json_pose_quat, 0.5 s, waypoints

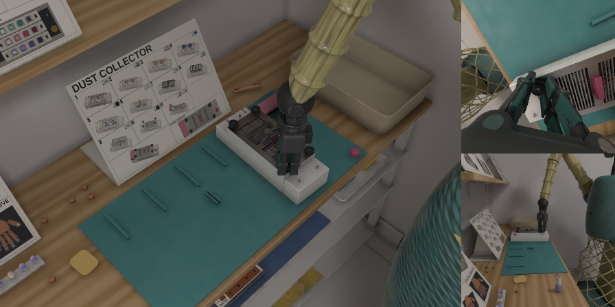R 558 -102 105, 0 0 -100, 72 -69 0, 21. Base. Camera 83 604 1124, 45 -47 -76, -73 -69 0
{"arm": {"position": [0.558, -0.102, 0.105], "rotation": [0.002, -0.920, -0.393, -0.001], "gripper": 0.021}, "base": [0.000, 0.000, 0.000]}

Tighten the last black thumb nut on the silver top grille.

{"arm": {"position": [0.557, -0.101, 0.106], "rotation": [0.000, -0.544, -0.839, 0.000], "gripper": 0.031}}
